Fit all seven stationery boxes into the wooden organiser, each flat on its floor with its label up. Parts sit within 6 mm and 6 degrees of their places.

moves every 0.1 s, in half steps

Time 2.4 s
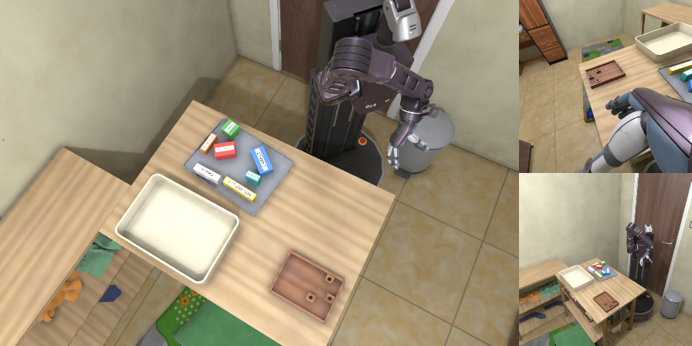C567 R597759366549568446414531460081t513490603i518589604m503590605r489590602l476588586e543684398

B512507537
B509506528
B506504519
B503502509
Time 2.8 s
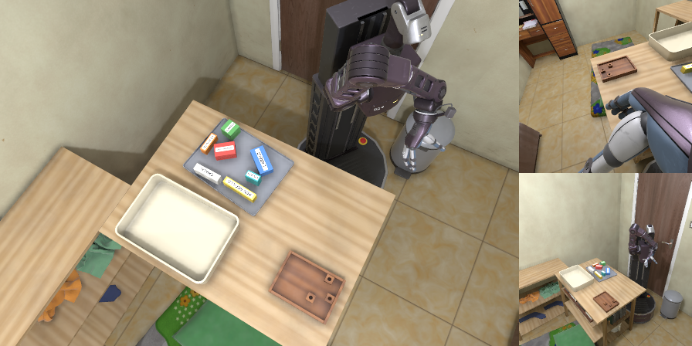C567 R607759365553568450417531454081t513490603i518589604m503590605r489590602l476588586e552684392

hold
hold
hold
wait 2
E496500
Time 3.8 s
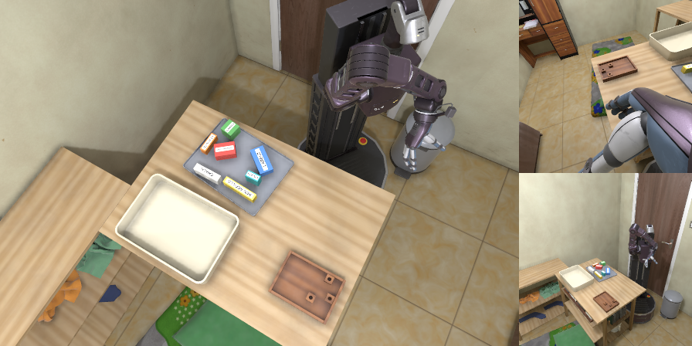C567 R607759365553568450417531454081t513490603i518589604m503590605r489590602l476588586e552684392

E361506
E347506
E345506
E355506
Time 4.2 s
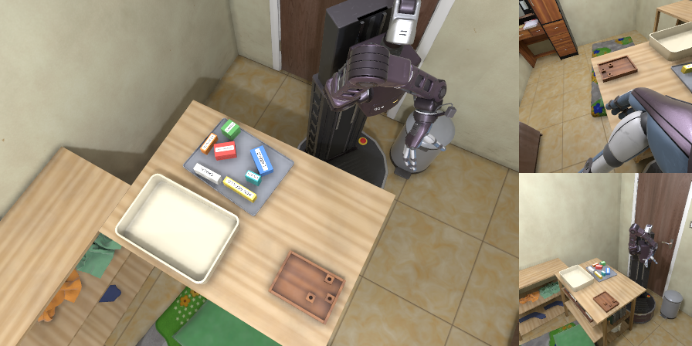C567 R607759365553568450417531454081t513490603i518589604m503590605r489590602l476588586e552684392

E376505
E407504
E444503
hold
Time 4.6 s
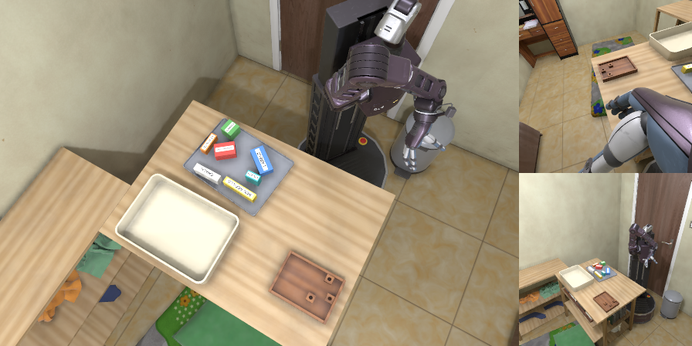C567 R607759365553568450417531454081t513490603i518589604m503590605r489590602l476588586e552684392

hold
hold
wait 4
Rr500499500
Ri501500500m501500500r500483501l501493503
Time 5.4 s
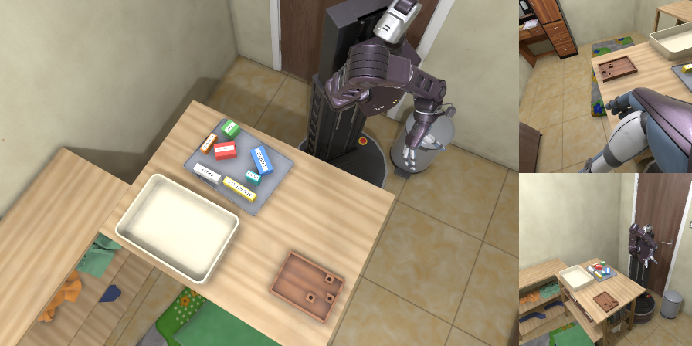C567 R607759365553568450417531454081t513490603i518589604m503590605r489590602l476588586e552684392

Ri502500500r501456489l503469505
Rm502500500r502448464l506449488
Rr502466456l505456464
Rr501489468l504480461
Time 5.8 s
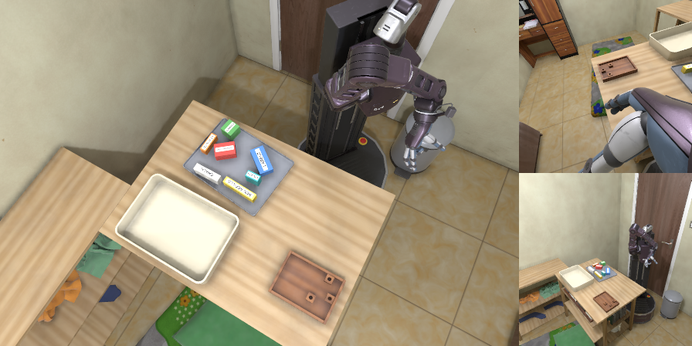C567 R607759365553568450417531454081t513490603i520589604m505590605r491534570l482535574e552684392

Rl500498478
Rr500500496l500501493
hold
R506500503501498499500r500500499
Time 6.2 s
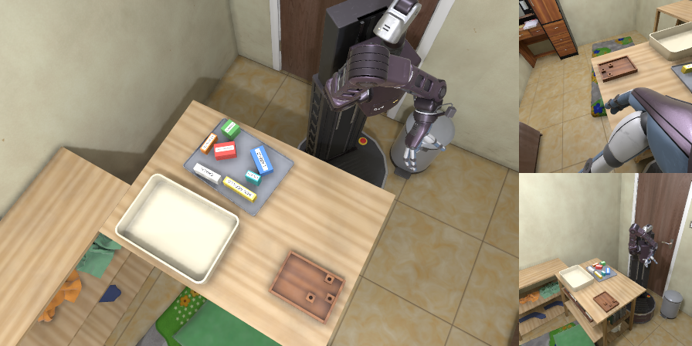C567 R607759365553568450417531454081t513489603i520589604m505590605r492533556l482533551e552684392

R515502505506496494500l500500499
R530504508512490486500
R542504512517484478500e483518459
R555502517523480469500e474526444
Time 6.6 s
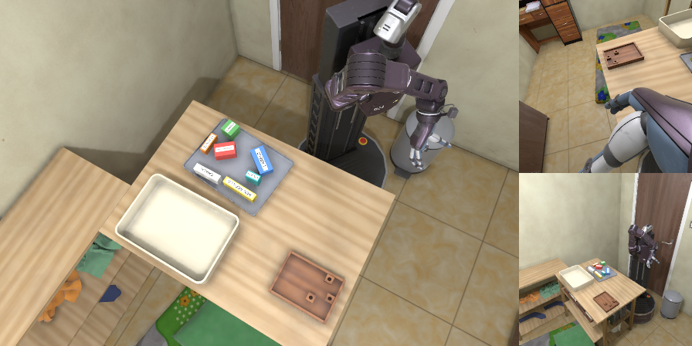C567 R613760367564566460424544451081t513489603i520589604m505590605r492533556l482533550e550685388

R565496518528476462500e467536434
R575484520532472453500e461548427
R579468519537472443500e452560421
R576448513540472434500e445572417
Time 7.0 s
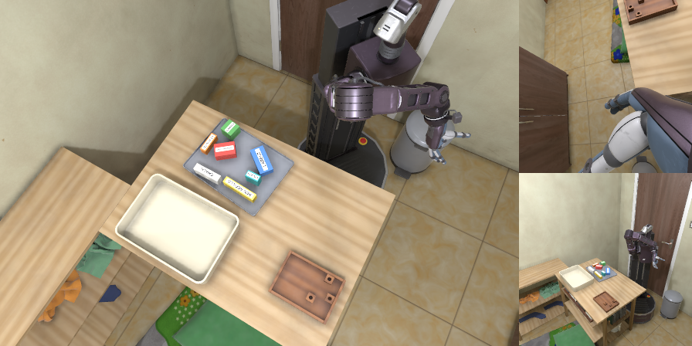C567 R626757371584551483448571452081t513489603i520589604m505590605r492533556l482533550e544694374

R568426501540474426500e437586417
R553404480539478419500e425602419
R528390454536484413500e418614432
R497378425530490407500e406626446
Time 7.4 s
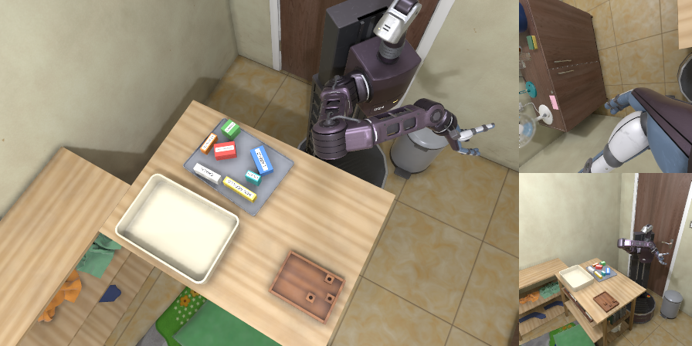C567 R637735367600495504506596473081t513489603i520589604m505590605r492533556l482533550e531712359

R461376396522500407500e402632464
R421384371513510407500e397634485
R379398353503518411500e389630509
R338420351492526419500e385618536
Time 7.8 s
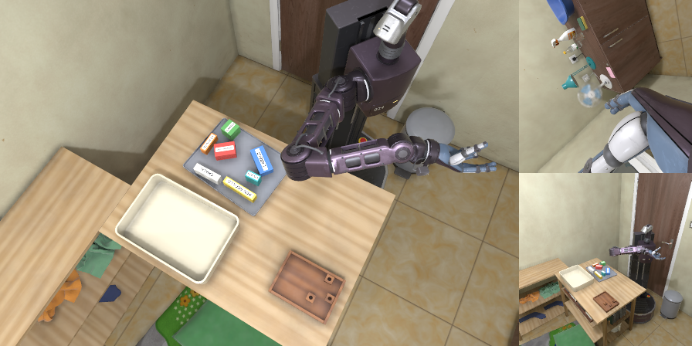C567 R620712341580440496558578477081t513489603i520589604m505590605r492533556l482533550e512736356

R305442360482534432500
R286464384472540444500
R280478415463544461500
R285486449454544478500
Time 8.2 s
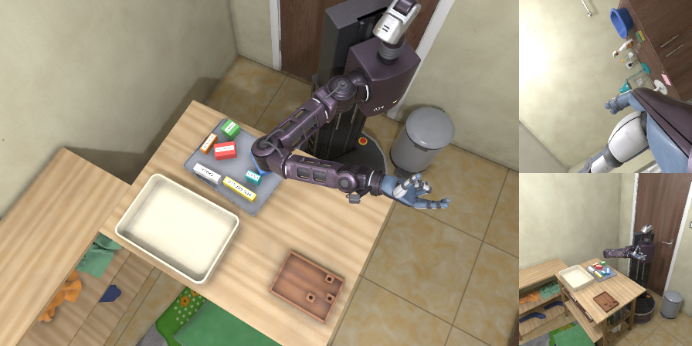C567 R578705320554416493569549447081t513489603i520589604m505590605r492533556l482533550e490752370

R304488486451540495500
R333488516447534512500
R369488540448526527500
R407488553450518540500
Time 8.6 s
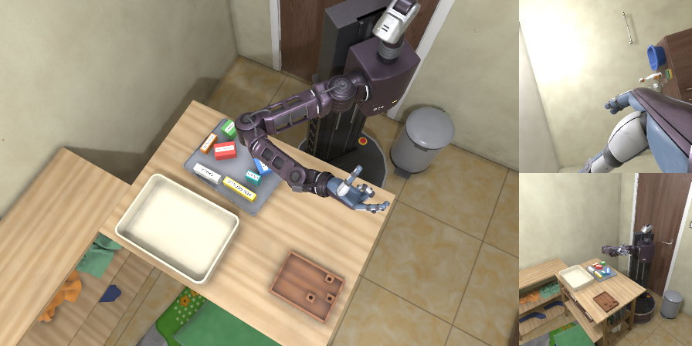C567 R547703324562422510552532421081t513489603i520589604m506590605r492533556l482533550e476753391

R445490558456512550500e481392599
R476492559461504557500e497360592
R503492564463496569500e514336584
R531490570464488578500e530342566
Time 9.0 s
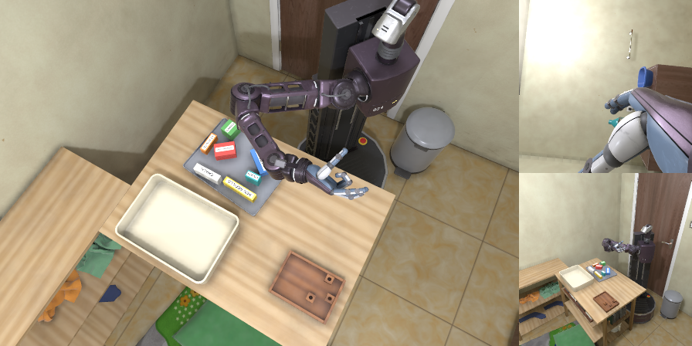C567 R542703335585454523539528412081t513489603i520589604m506590605r492533556l482533550e474737407

R543502559474484572500e539374540
R535514539485486556500e535418522
R531518529490484551500e536430515
R529516525493486545500
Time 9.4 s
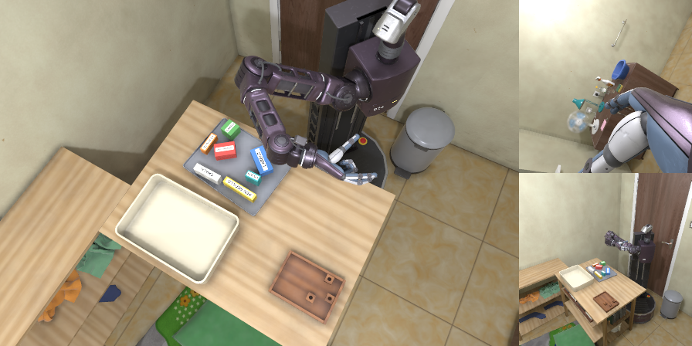C567 R549707344593491536536533413081t513489603i520589604m506590605r492533556l482533550e481716413

R526514522496488537500
R522512517498490530500
R515510510500492520500
R510504504500496511500
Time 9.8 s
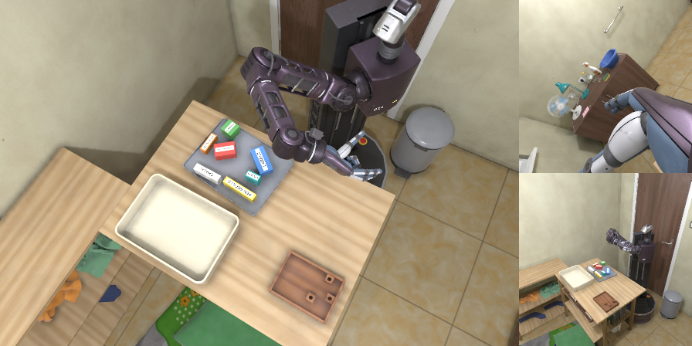C567 R552709347591509541535539415081t513489603i520589604m506590605r492533556l482533550e487708413

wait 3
R503500500
hold
R506500500
hold
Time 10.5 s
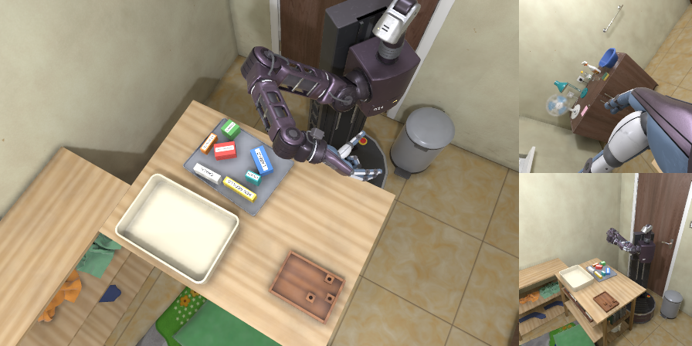C567 R552709347591509541535539415081t513489603i520589604m506590605r492533556l482533550e487708413

hold
hold
R509490492492494491500e499502484
R517480483485490484500e501504469
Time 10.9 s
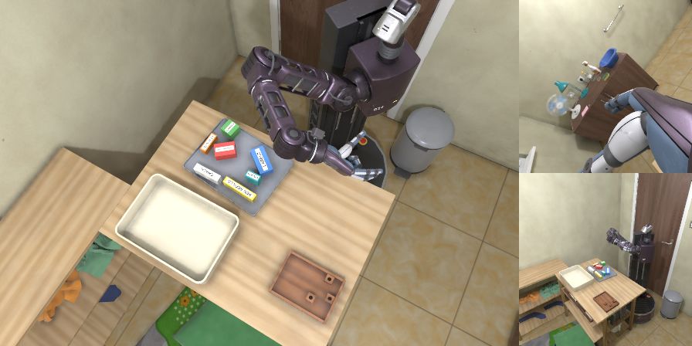C567 R553709347590509542535539415081t513489603i520589604m506590605r492533556l482533550e487708413

R522472479481484477500e501510455
R520470481482482473500e501514452
R516468488482480470500e502512456
R513468496482480470500e499516459
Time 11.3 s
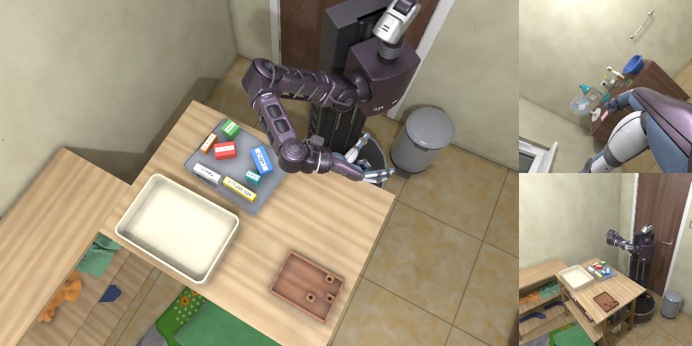C567 R556703344585499552551519416081t513489603i520589604m506590605r492533556l482533550e488709404

R510468504484478469500
R504470513485476470500
R495472518487474469500
R492474527488474470500e484548466
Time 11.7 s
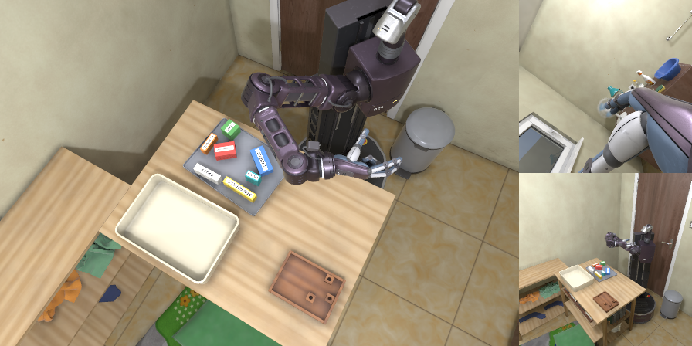C567 R556696346575489566566498425081t513489603i520589604m506590605r492533556l482533550e486715397

R487478535488472470500e482552470
R481480543488472473500
R473484550488470473500
R469486557489470471500
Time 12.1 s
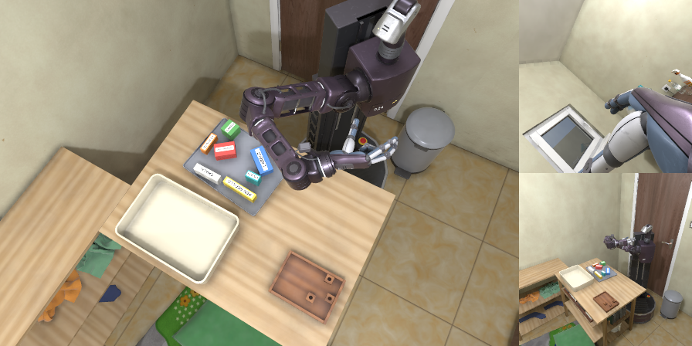C567 R552692354558482579576479439081t513489603i520589604m506590605r492533556l482533550e483724392

R465488564489470471500e478570485
R459490567488470473500e478582485
R456492567489472474500
R458496566491476479500e489610471
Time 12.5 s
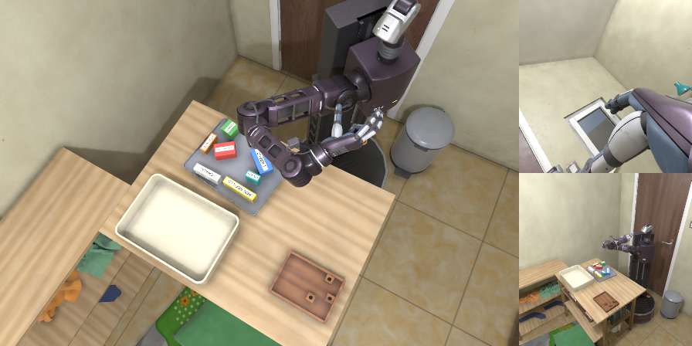C567 R543690367538480590581460457081t513489603i520589604m506590605r492533556l482533550e479738390

R458496568491476479500
R450498575489474474500
R440500577491474470500
R435500585491476467500
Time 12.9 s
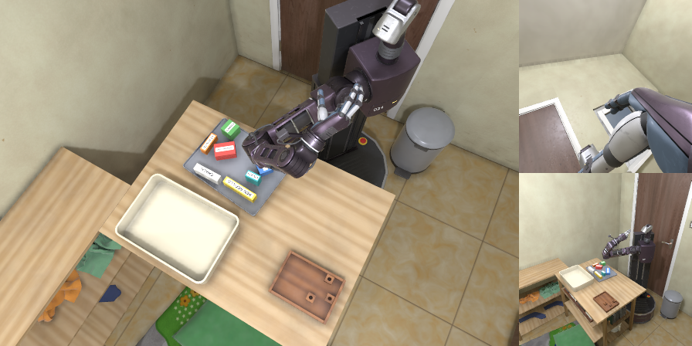C567 R532690381519481596579444473081t513489603i520589604m506590605r492533556l482533550e483765379

R431500593491476467500
R429502593492476466500e524562491
R426504590495476466500
R422504589497476465500
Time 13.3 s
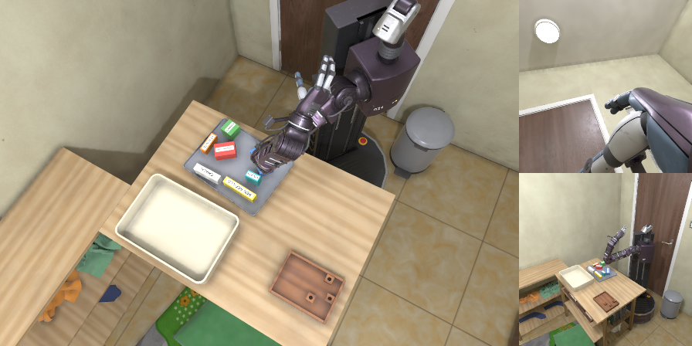C567 R517690399500484599567427488081t513489603i520589604m506590605r492533556l482533550e488778377

R422504589498478463500
R420504587499478465500
R418508585501476466500
R415512582501474466500
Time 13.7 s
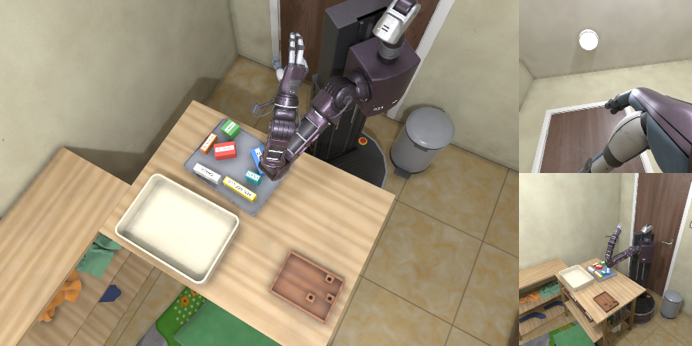C567 R501692416482487597549413497081t513489603i520589604m506590605r492533556l482533550e494785374

R413518577499474467500
R414526575496472467500
R416536569492472469500
R419548566488474470500e555454436
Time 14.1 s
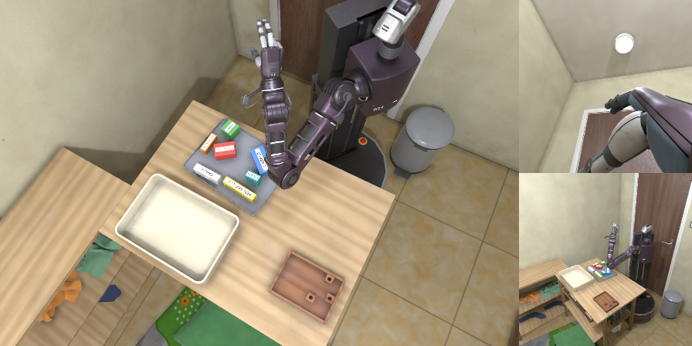C567 R483697430463496593528404507081t513489603i520589604m506590605r492533556l482533550e502784365

R425560561482476473500e554438440
R432574554475476477500
R440586547469478482500
R444594540466480488500
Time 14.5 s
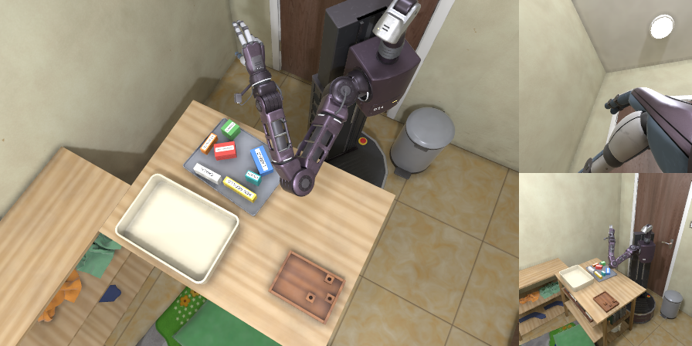C567 R468712440450516585510404525081t513489603i520589604m506590605r492533556l482533550e512773355

R450600531465482495500
R454606524462484501500
R460608516462486503500
R462608506460490505500
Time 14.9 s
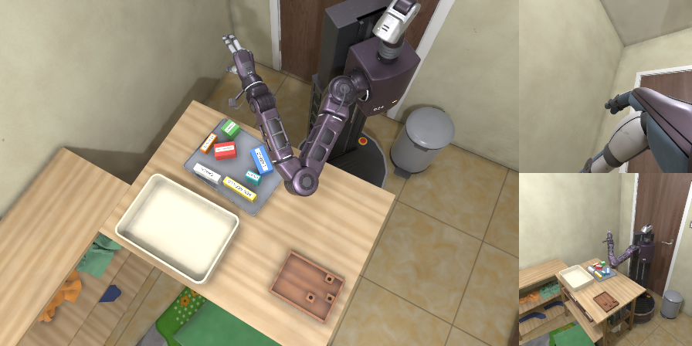C567 R458733445441536573505412548081t513489603i520589604m506590605r492533556l482533550e515770353

R463610496459492501500
R463610488458494496500
R468606481459496492500
R472604474459500489500
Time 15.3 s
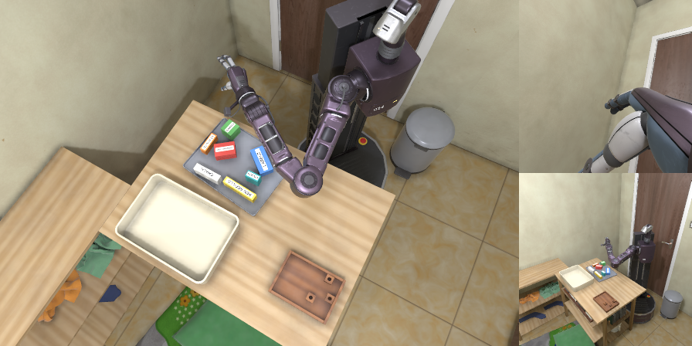C567 R451752443439552559502426567081t513489603i520589604m506590605r492533556l482533550e518766351

R475600466459500486500
R478598460459500486500
R480594456461498485500
R484588452461498482500
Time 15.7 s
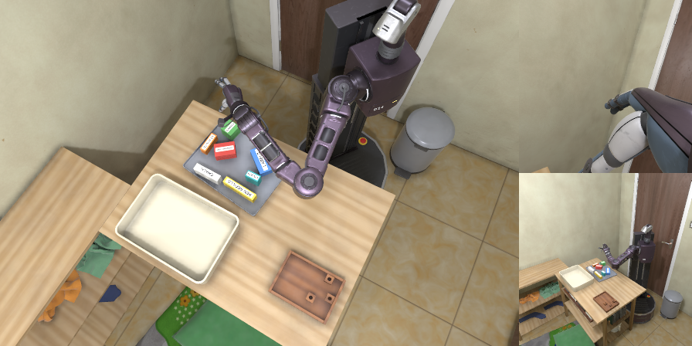C567 R446775435445573541496449586081t513489603i520589604m506590605r492533556l482533550e519768351

R486584445461498479500
R490580440464500479500
R493574440465500481500
R494566442466498482500e497470497
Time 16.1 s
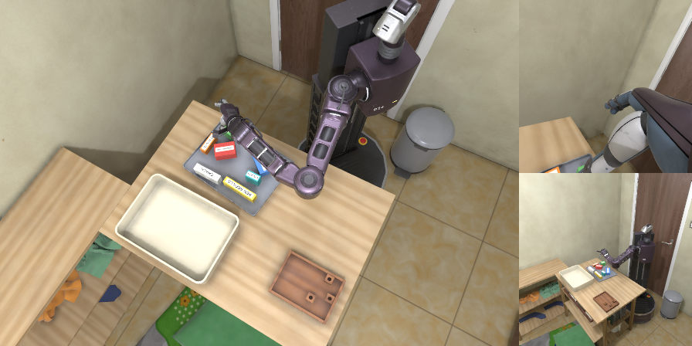C567 R444792423455587521491473596081t513489603i520589604m506590605r492533556l482533550e520764350

R496556446469498482500e492466500
R498550449471498484500
R501538460478498488500
R502520479
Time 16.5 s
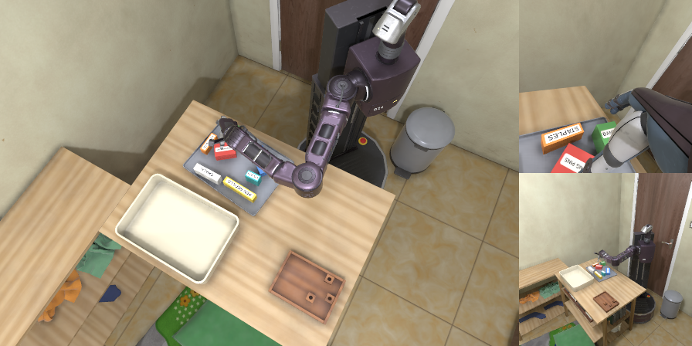C567 R443802412465594503488492599081t513489603i520589604m506590605r492533556l482533550e518759350

R502504493497500497500
hold
hold
R501520501499500496500t500504501i500495501m500495500
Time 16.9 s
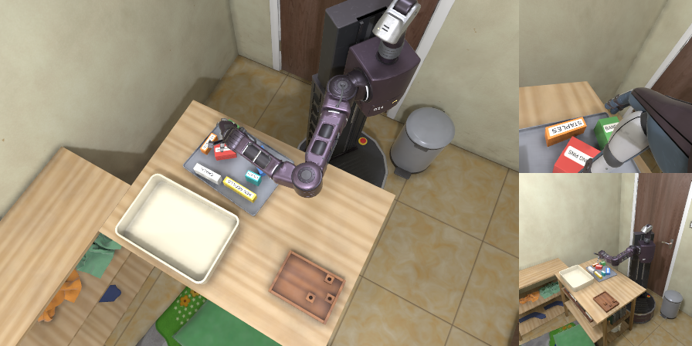C567 R443803411466594502488494599081t513489603i520589604m506590605r492533556l482533550e518759350

R501542501499500490500t500510501i500492501m500490500
R501562501499500487500t500508501m500495500
R500566500499498484500t500505500i500496500m500495500
R501560499499498487500t500504500i500498500r500500499
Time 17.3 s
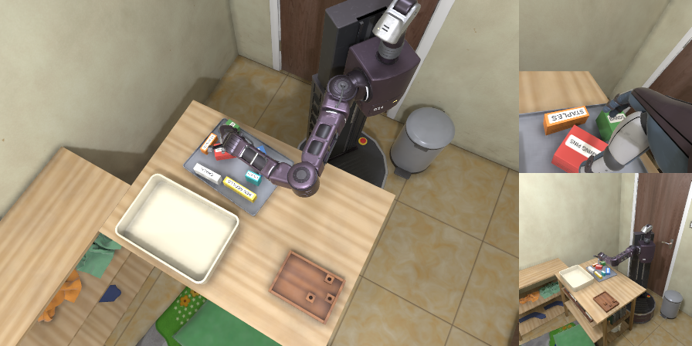C567 R443814411474596501487495599070t513499605i520581605m505582605r492533556l482533550e515762351

R501546499499500490500t500501500
R503526500
R501510501500500497500
hold
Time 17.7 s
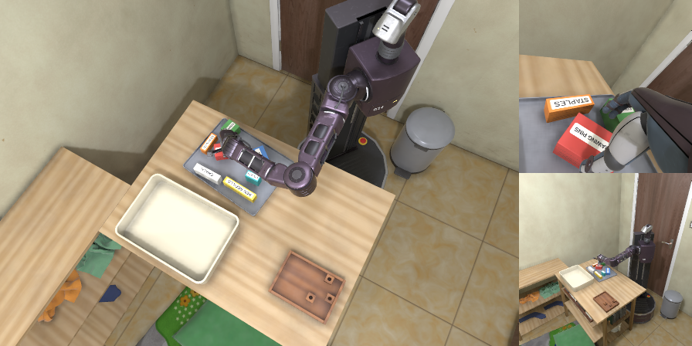C567 R443820411478598501487496599068t513500604i520580605m505580605r492533555l482533550e513764352

hold
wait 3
R501496501
hold
hold
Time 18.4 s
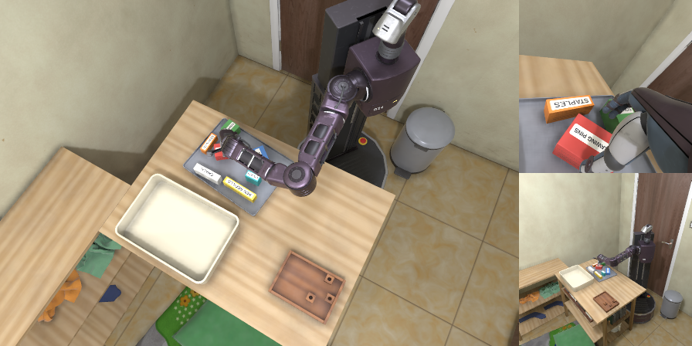C567 R443820411478598501487496599068t513499604i520580605m505580605r492533555l482533550e513764353

hold
R501518499
R503534497
R501540499
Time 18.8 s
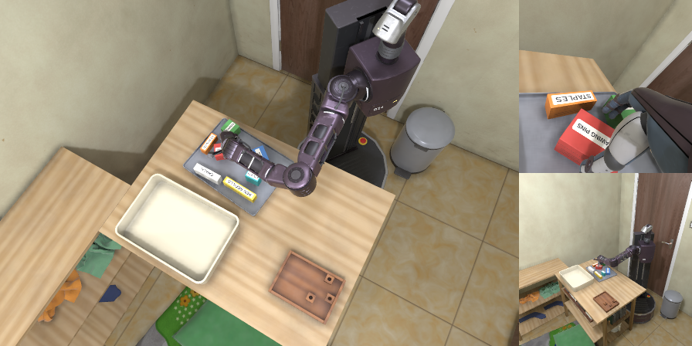C567 R443824411478598501487496599068t513499604i520580605m505580605r492533555l482533550e513765353

R503532500
R503520500e493502504
Re494498503
hold
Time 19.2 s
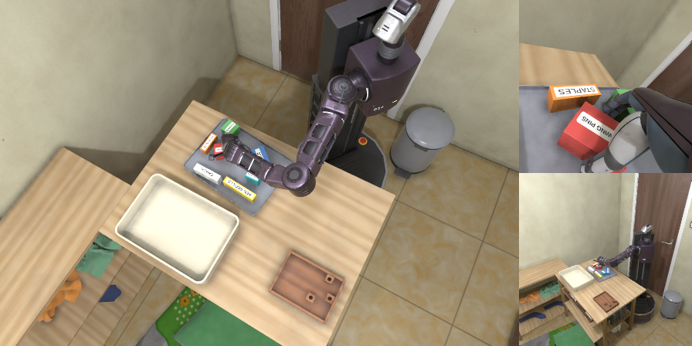C567 R443828410478598501487496599068t513499604i520580605m505580605r492533555l482533550e513767353

hold
Rt500505500i500495500m500495500
hold
Rt500505500i500495500m500495500
Rt500505500i500495500m500495500
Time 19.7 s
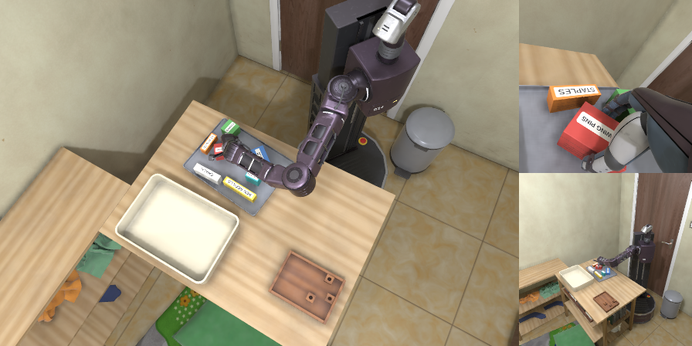C567 R443828410478598501487496599058t513504605i520575605m505575605r492533555l482533550e513767353

Rt500505500i500495500m500495500
Rt500505500i500495500m500495500
Rt500501500i500499500m500499500
Rt500507500i500498500m500498499l500500499
Rt500513499i500495500m500495499r500500498l500500498
Rt501516499i500493500m500493499l501500498
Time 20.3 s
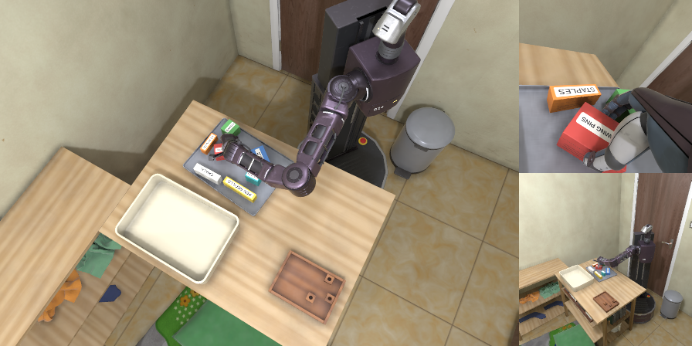C567 R443828410478598501487496599051t513508604i520571605m505571605r492533554l482533549e513767353

R501486501r500500497l501500498
R501464501t501516499i499491500m500491499l501500498
R504434499i499491499r500500498
R507408493500498500500r500500498l500500498
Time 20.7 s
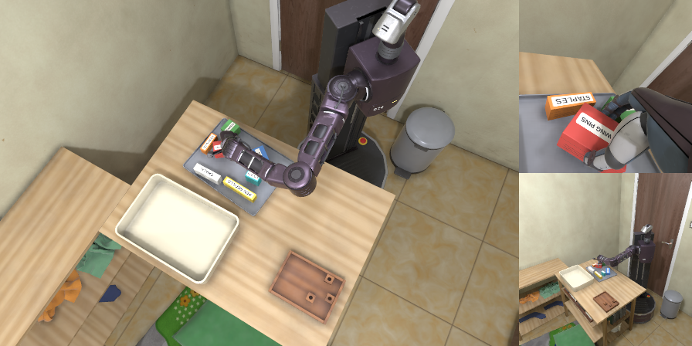C567 R443820410478598501487496599050t513508605i520570605m506570605r492533551l483533546e513764353

R519412471500492500500
R537438437500484500500t501517498r500500498l500500498
R554470409500480500500e588482468
R562488397500478500500
